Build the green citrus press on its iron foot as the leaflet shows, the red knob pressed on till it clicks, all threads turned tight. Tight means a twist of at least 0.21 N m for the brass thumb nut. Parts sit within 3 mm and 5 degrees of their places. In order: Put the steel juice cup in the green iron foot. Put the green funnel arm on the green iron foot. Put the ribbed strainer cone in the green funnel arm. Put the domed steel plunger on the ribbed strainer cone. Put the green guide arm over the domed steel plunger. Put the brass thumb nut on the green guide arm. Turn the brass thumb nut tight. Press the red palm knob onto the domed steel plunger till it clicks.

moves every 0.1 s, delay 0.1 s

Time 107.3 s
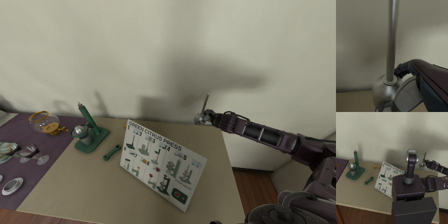C543 R548613358445577533551500586056t514505605i520573605m505573605r491536547l482535543e608570277 E486543

R515445481t502543489
R513449483
R511457486
R508467489
R504481494
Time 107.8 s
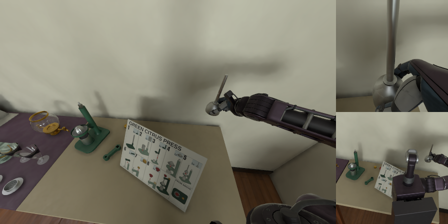C543 R555587349445577533551500586056t514505605i520573605m505574605r491536547l482535543e614551266 E486543

hold
hold
hold
hold
hold
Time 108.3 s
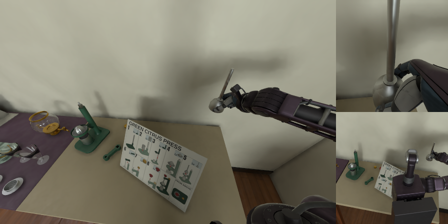C543 R557582348445577533551500586056t513505605i520573605m505574605r491536547l482535543e614549263 E486543

hold
hold
R498500500
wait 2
Rt502543489m500479496
hold
B501503503
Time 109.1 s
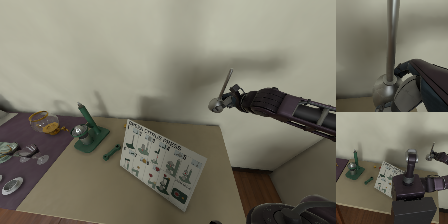C543 R556583348445577532551500586056t513505605i520573605m505574605r491536547l482535543e614549263 E486543

B505512510
B510524521
B515536532
B519546541
R495499501 B522553548
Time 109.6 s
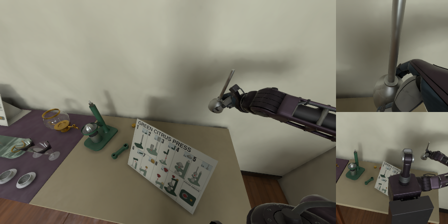C543 R555583348445577533551500586056t511505604i520573605m505574605r491536547l482535543e612549264 E486543

B523557551
B522557551
B521555549
B520549544
Rt505542489m500478495 B517541537
